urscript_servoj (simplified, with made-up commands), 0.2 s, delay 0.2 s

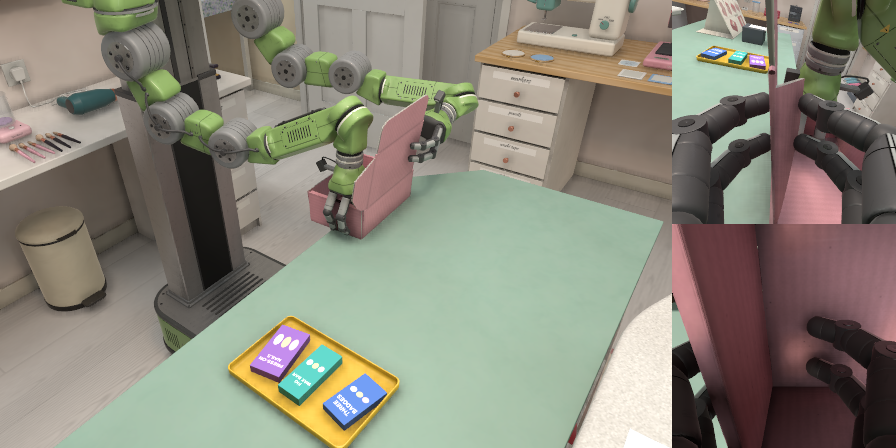R joints -16 21 43 51 64 -157 -8, 581 -69 817, 0 -6 -100, 0 100 -6, 41, tips 19 -32 145, 18 25 144, -18 26 144, -18 -30 145. L joints 14 37 41 11 130 -132 55, 639 85 958, -2 -99 -14, -99 0 16, 18, tips 18 18 145, 18 -16 144, -18 -16 145, -18 16 145. Torso joints 582. Base. Camera 1200 -887 1517, -52 64 -57, 79 61 -3
right: servoj([-0.2824, 0.3659, 0.7532, 0.8964, 1.1184, -2.7434, -0.1338])
right: rq_move(172)
right: set_thumb([0.019, -0.032, 0.145])
right: set_index([0.018, 0.025, 0.144])
right: set_middle([-0.018, 0.026, 0.144])
right: set_ring([-0.018, -0.030, 0.145])
left: servoj([0.2366, 0.6486, 0.7160, 0.1980, 2.2646, -2.3067, 0.9616])
left: rq_move(218)
left: set_thumb([0.018, 0.018, 0.145])
left: set_index([0.018, -0.016, 0.144])
left: set_middle([-0.018, -0.016, 0.145])
left: set_ring([-0.018, 0.016, 0.145])
set_torso([0.582])
set_base([0.000, 0.000, 0.0000])

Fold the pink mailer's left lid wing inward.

right: servoj([-0.2878, 0.3552, 0.7812, 0.8611, 1.0765, -2.7030, -0.1664])
right: rq_move(174)
right: set_thumb([0.019, -0.029, 0.146])
right: set_index([0.018, 0.028, 0.146])
right: set_middle([-0.018, 0.028, 0.146])
right: set_ring([-0.018, -0.027, 0.145])
left: servoj([0.2616, 0.6413, 0.6783, 0.2689, 2.3077, -2.3584, 1.0207])
left: rq_move(96)
left: set_thumb([0.018, 0.054, 0.145])
left: set_index([0.018, -0.041, 0.147])
left: set_middle([-0.018, -0.041, 0.147])
left: set_ring([-0.018, 0.041, 0.147])
set_base([0.000, 0.000, 0.0007])
